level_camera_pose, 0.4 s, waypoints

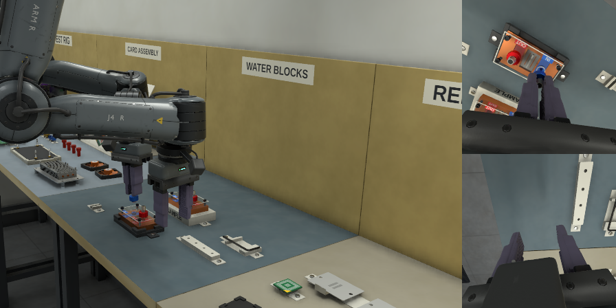R -104 391 999, -1 100 4, 70 -2 71, 50. L -228 415 1232, 5 100 -3, -82 6 56, 10. Base. Camera 505, 1 25 97, 100 -3 0
R474598500499600504570498571050 L443604558505600497418506556010 B500500500

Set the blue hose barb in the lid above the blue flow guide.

R475598498500600500570500571050 L443607558500600499416501554000
